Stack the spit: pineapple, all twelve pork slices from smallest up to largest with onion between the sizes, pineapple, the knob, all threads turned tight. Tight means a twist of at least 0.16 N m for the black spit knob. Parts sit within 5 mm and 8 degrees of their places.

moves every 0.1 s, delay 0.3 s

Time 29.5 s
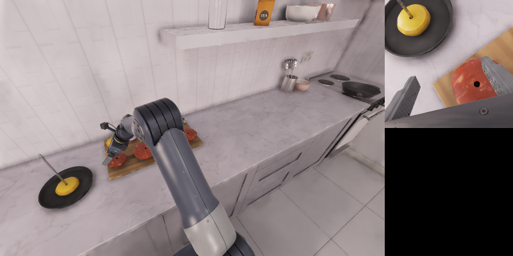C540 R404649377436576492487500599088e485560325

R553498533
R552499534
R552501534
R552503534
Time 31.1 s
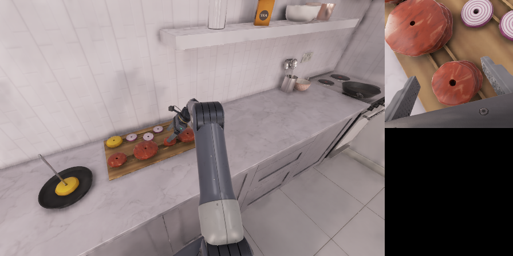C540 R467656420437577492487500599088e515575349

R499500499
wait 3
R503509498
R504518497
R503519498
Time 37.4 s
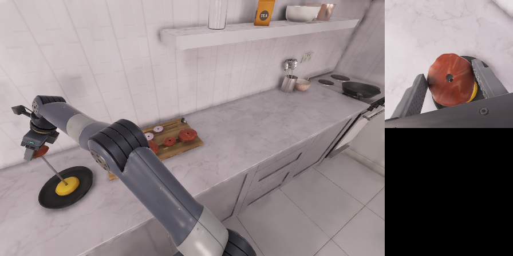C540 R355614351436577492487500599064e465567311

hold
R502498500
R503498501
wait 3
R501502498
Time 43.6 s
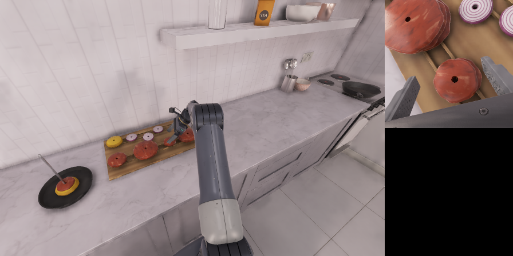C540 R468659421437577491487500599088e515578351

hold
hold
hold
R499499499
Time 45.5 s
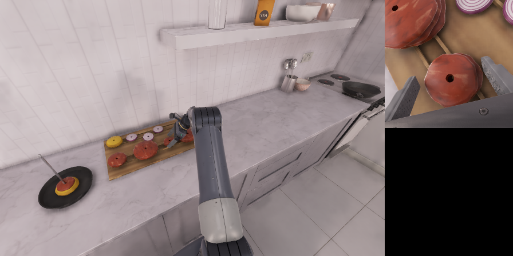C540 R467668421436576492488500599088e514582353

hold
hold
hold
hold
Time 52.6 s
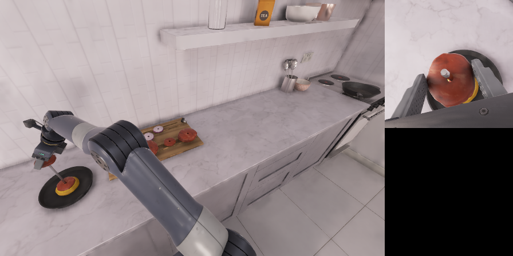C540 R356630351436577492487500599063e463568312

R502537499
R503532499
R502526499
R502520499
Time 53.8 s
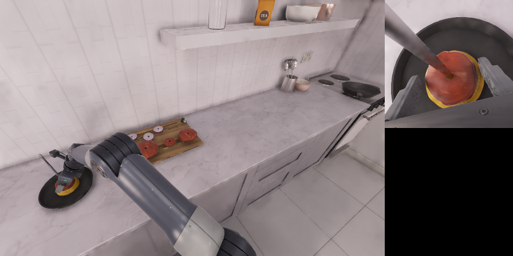C540 R356665351436577492487500599085e457581316

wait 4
R501498499
hold
hold
hold
R504494500
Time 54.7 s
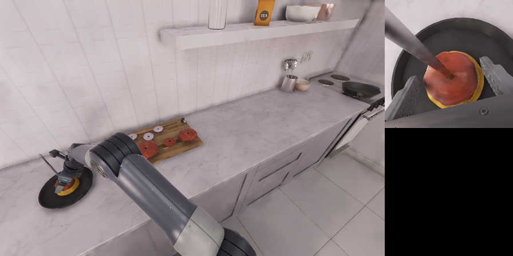C540 R356665351436577492487500599085e457581316

R507487500
R510479501
R515474502500500500503
R523472507
R530473513
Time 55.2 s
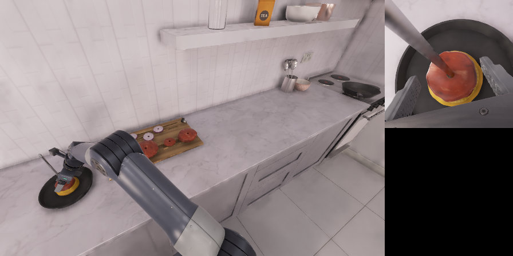C540 R357662351436576492487500599085e458579316

R540478520
R549484527
R553488532
R554492533
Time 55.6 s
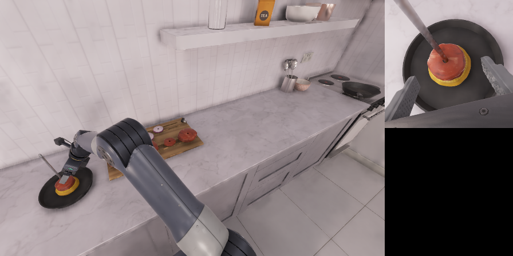C540 R368650355436576492487500599088e465569316

R553496533
R553498534
R553499534
R554500534
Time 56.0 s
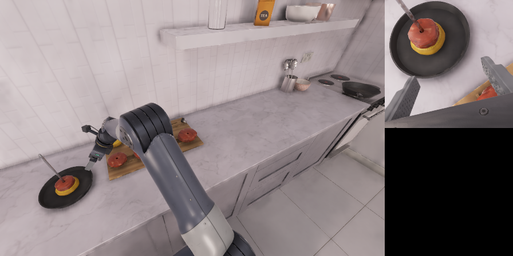C540 R390646369436576492487500599088e478561320

R552502534
R551504534
R552505535
R552505535
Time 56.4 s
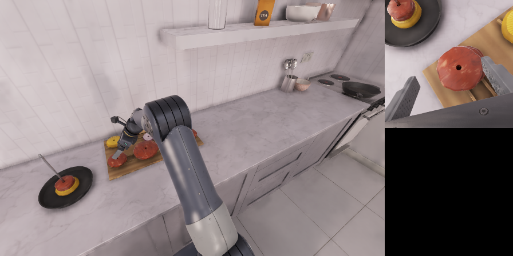C540 R413646384436577492487500599088e489560327

R551506534
R551508535
R549510534500500500500
R548512533
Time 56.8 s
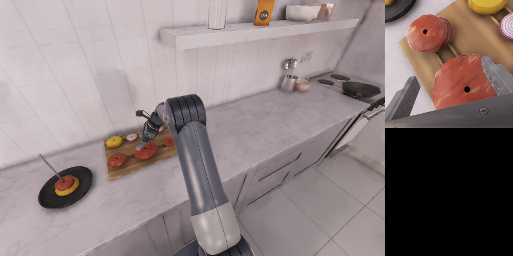C540 R436649400436577492487500599088e499563335

R543514530
R537516526
R525518518
R513518510
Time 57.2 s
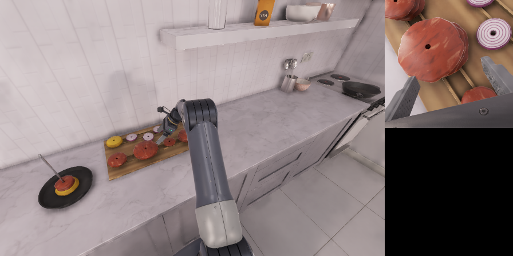C540 R457654415436577491487500599088e508571345

R505511504
R501503500
hold
hold
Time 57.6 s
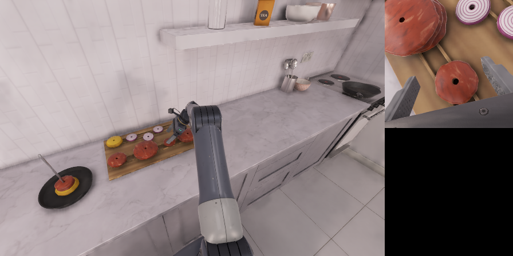C540 R466662423437577491487500599088e514580352

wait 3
R500500499
hold
hold
R500499499
hold
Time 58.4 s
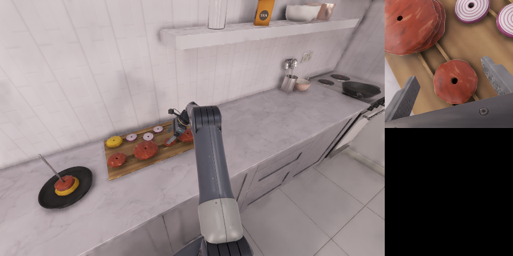C540 R466662423437577492487500599088e514581352

R500504499
R500514500
R500519500
R500517499
R501511499
R501506499
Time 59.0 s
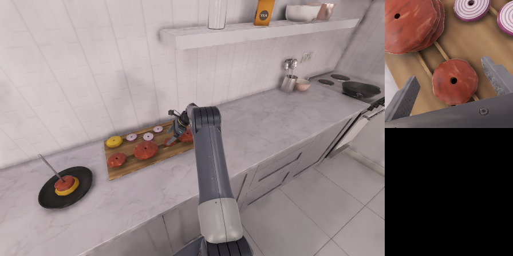C540 R466665423437577492487500599088e514583353

hold
R500500499
R500500499500500500476
hold
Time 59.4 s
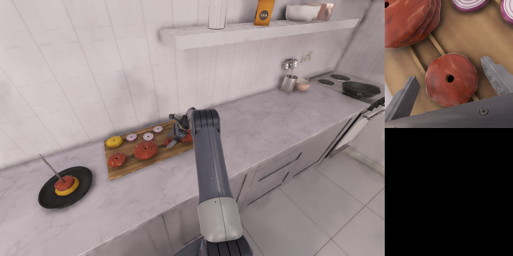C540 R466671423437577492487500599088e513586355

hold
hold
hold
hold
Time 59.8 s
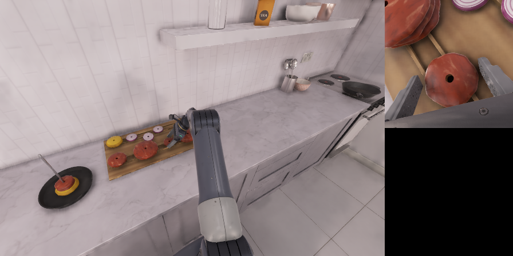C540 R466671423437577492487500599076e513586355

R501499499500500501497
hold
hold
R500499499
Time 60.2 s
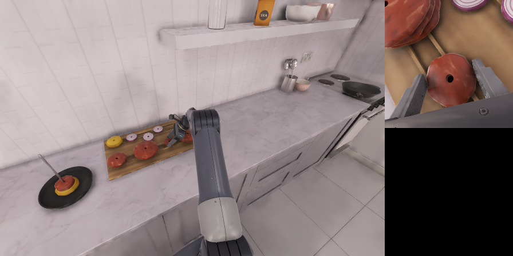C540 R466671423437577492487500599065e513586355

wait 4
R501496499
R501493499
R501487500
R500482500
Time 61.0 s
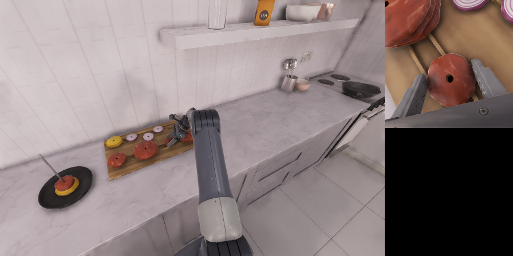C540 R466671423436576492487500599063e514586355

R500481499
R500486499
R500492499
hold
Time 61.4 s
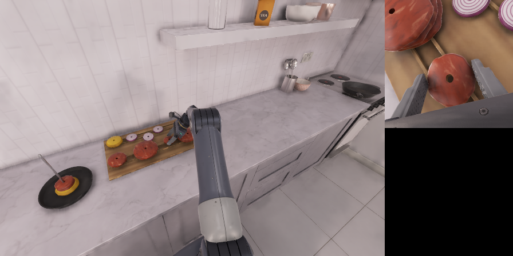C540 R466666423436576492487500599063e514583354

hold
hold
R497487497
R491473493
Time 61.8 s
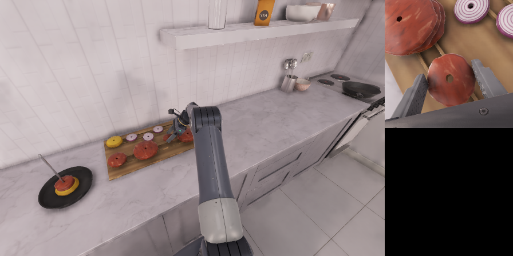C540 R466662423436576492487500599063e514581353

R481462486
R471459480
R462458475
R459462473500500499500
R455463471
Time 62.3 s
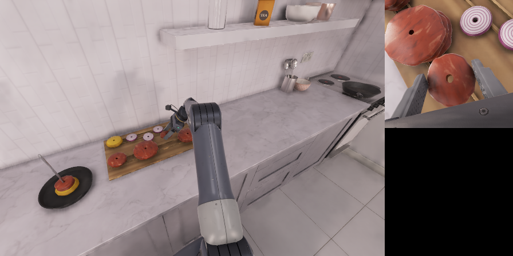C540 R462653420436576492487500599063e512575349

R454466469
R454470469
R452472468
R452474468
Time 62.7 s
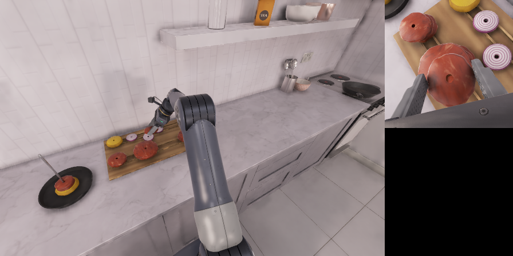C540 R444636409437577492487500599063e504563338

R451476467
R451478467
R450480467
R449482465
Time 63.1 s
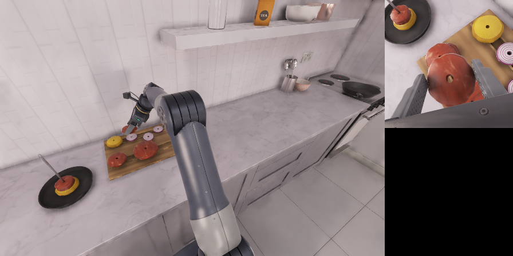C540 R422623395437577492487500599063e497556327

R448484465
R448487465
R448490465
R449493466
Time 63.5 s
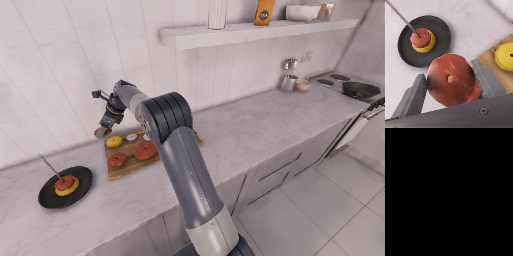C540 R400615380437577492487500599063e488555320

R450497466
R453501468
R460504473
R468506478
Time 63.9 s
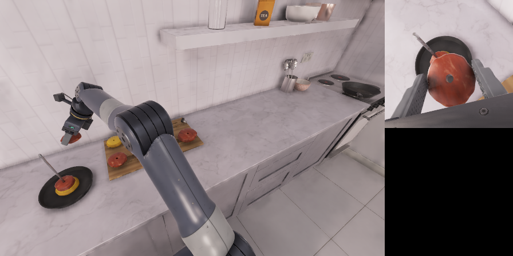C540 R377611365437577492487500599063e477558315

R478507484
R490504492
hold
R502498500
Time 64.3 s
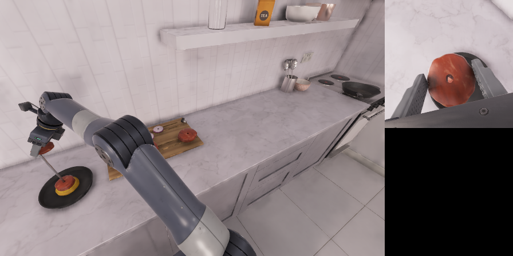C540 R358613353437577492487500599063e466565312

hold
hold
hold
hold
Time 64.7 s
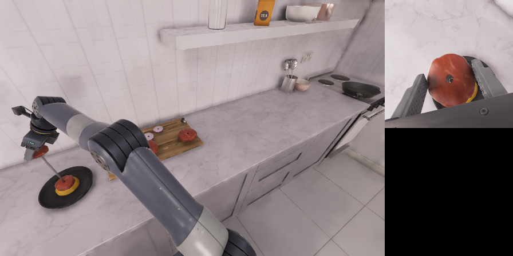C540 R355614351436577492487500599063e464567311

R503498500
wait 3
R501502499
R501504499
R501506499
R502507499
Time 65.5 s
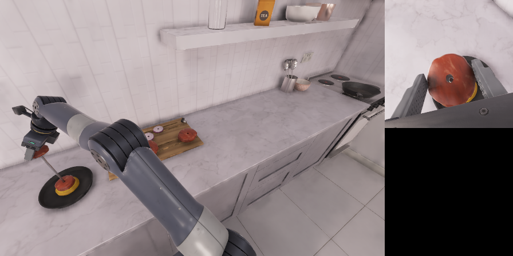C540 R356614351436576492487500599063e465567311

R502512499501500500500
R502517499
R501526499
R502535500
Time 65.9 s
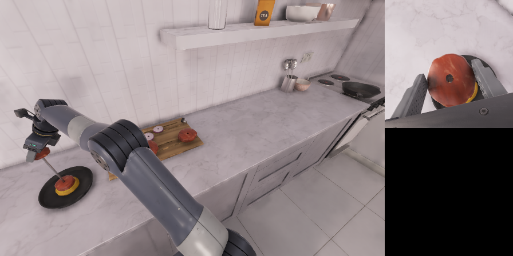C540 R355617351436577492487500599063e464567311

R502542500
R502546500
R502544499
R503539499
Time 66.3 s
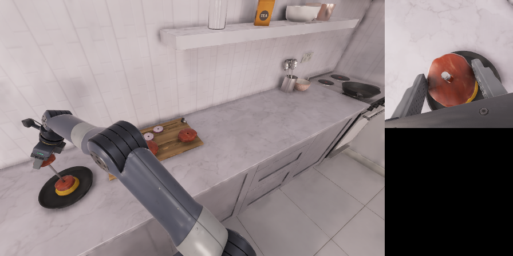C540 R355629351436577492487499599063e463568312

R502534499
R502530500
R502524500
R502518500
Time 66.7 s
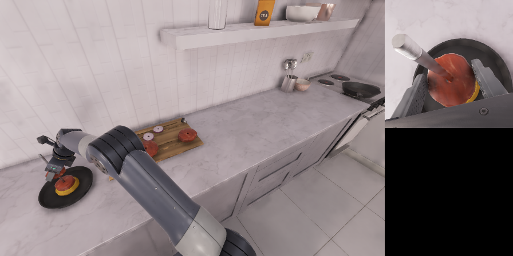C540 R356648351436577492487499599063e460574314

R502512499
R502508499500500500521
hold
hold
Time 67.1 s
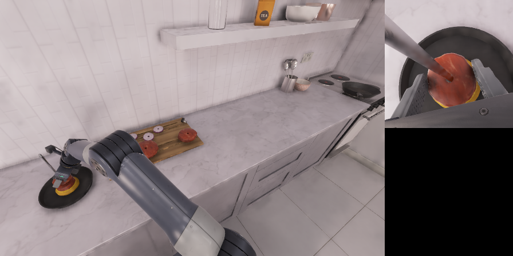C540 R356660351436577492487499599063e458579316

R501499500
hold
hold
hold
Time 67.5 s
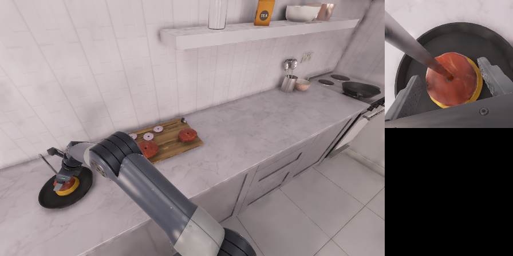C540 R356662351436577492487499599084e457580316

hold
R504493499
R507487500
R511478501
R515473503500501500500
R521472509500503500500
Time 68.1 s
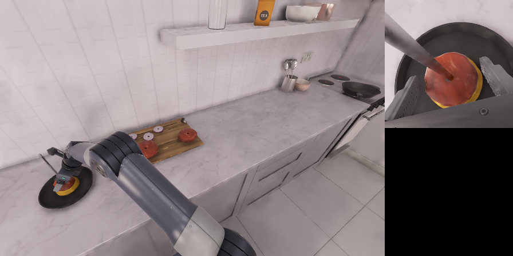C540 R356662351436577492487500599084e457579316

R527473518500505500500
R536478530500508500500
R542484540499509500500
R544490546500511500500
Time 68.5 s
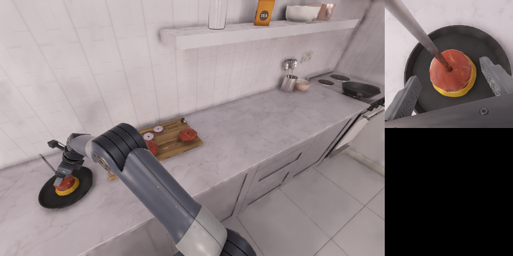C540 R362652353436577494489499599084e463571315

R543494547500511500500
R543497549500512499500
R543499549500513499500
R542501549500513500500
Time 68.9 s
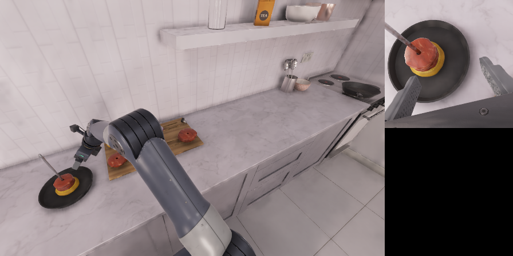C540 R378644369436576502503500600084e473563318

R542502549501513500500
R542504550501513500500
R542505550500513500500
R541506549500513500500
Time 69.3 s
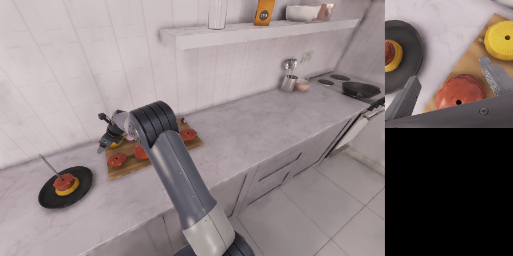C540 R397644391437577514522500598084e482562325

R541507549500513500500
R541507550501513500500
R541509551501513500500
R540511549500512500500
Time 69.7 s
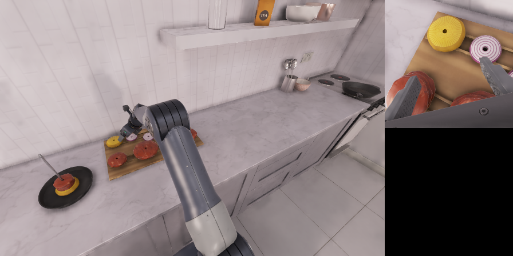C540 R415647414441577526540500591084e488566333

R537513547500511500500
R533515544501510500500
R527517537501508500500
R519518527501506500500
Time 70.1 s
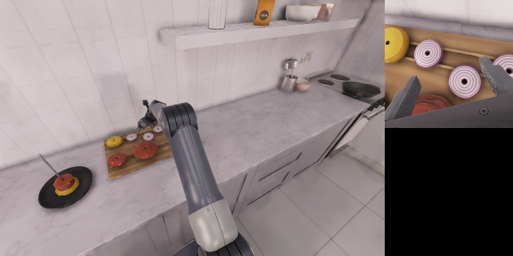C540 R432651436447577536557500582084e494574343

R510517517500504500500
R504510508
hold
hold
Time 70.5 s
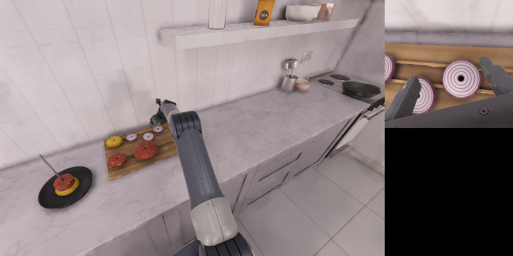C540 R444659453452577543567500575084e498587352

hold
hold
hold
R499499499
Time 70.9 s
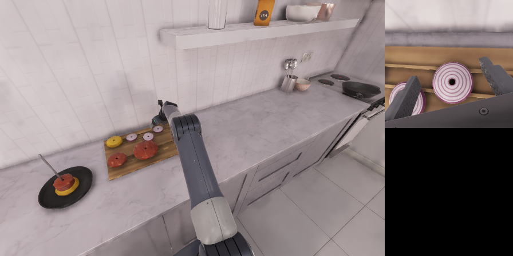C540 R445662455453577543568500574084e498591354

hold
R499500498
hold
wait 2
R501509499
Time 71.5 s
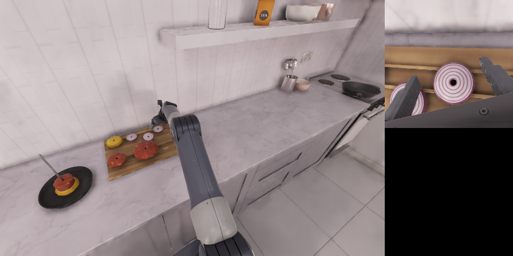C540 R444662455453577543568500574084e498591353

R501518498501500500497
R501519498
R501513498
R501509498
R501504499
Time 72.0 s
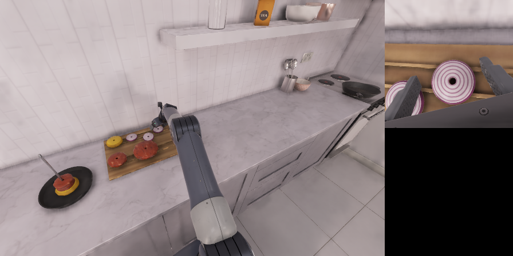C540 R444666455453577544568500574084e497592354

R501501500500500500497
hold
R500499499500500500497
hold
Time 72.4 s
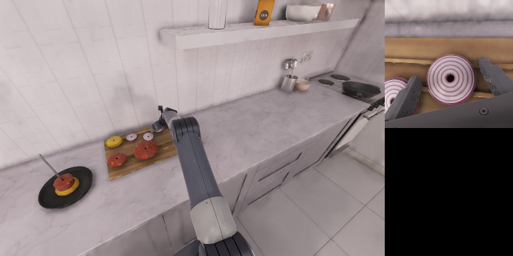C540 R444671454453576544568500574081e497594355

R500499499500500500497
R501499499
R501499499500500500497
hold
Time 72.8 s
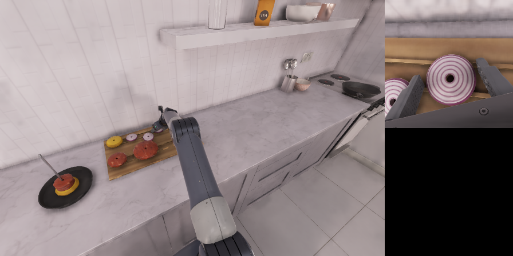C540 R444671454453577544568500574075e497594355

R501499499500500500497
hold
R500499499500500500497
hold
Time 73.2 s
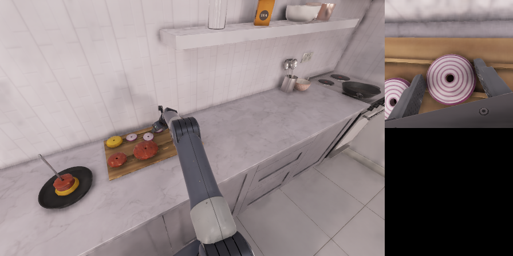C540 R444671454453577544568500574069e497594355

hold
R501498500
R501495500500500500497
R501491499500500500496
